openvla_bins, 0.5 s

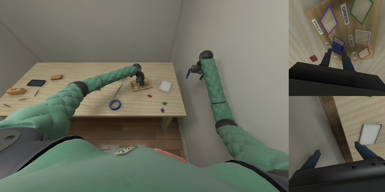R 445 -164 867, 0 57 82, -99 -11 8, 110. L -19 -128 1051, 25 62 74, 31 -78 54, 32. Camera 835, 0 -57 -82

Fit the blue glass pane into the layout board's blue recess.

128 128 128 128 128 128 255 128 132 134 128 128 128 66
